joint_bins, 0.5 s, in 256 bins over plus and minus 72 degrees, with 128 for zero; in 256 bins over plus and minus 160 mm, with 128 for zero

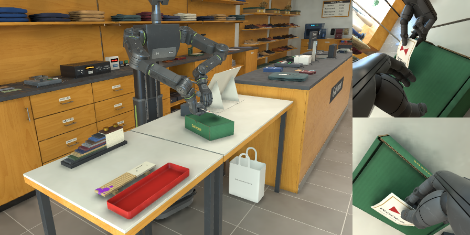R joints 69 28 -98 55 -60 52 -67, 600 -93 932, 13 93 -35, -16 -33 -93, 0, tips 13 32 104, 19 40 105, 5 41 103, -9 36 47, -18 35 43. L joints 68 24 -101 98 29 -57 71, 504 -12 935, 1 0 -100, -91 41 -1, 38, tips 13 -14 104, 18 -64 105, 3 -65 105, -11 -65 102, -23 -67 91. Torso joints 859. Base. Camera 1656 -1131 1372, -75 59 -31, 63 78 -3

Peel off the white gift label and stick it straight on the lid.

133 122 115 127 114 126 144 0 128 128 128 128 128 128 128 127 128 128 128 128 128 128 128 128 127 129 121 130 133 124 119 128 128 128 128 128 128 128 128 128 128 128 128 128 128 128 128 128 128 128
